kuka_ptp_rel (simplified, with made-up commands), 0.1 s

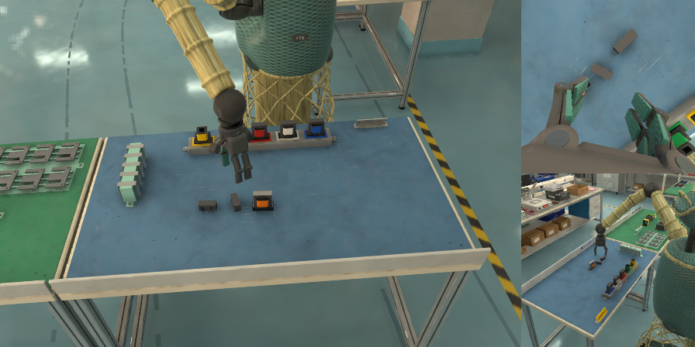R joints 137 30 17 104 -48 -47 100, 738 -310 130, 0 0 -100, -94 -35 0, 74. Torso joints 614. Base. Camera 1687 -349 1027, -71 8 -70, 15 99 -4

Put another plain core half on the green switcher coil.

PTP_REL {A1 -1.69, A2 -0.55, A3 -0.38, A4 -1.40, A5 0.54, A6 1.03, A7 3.09}
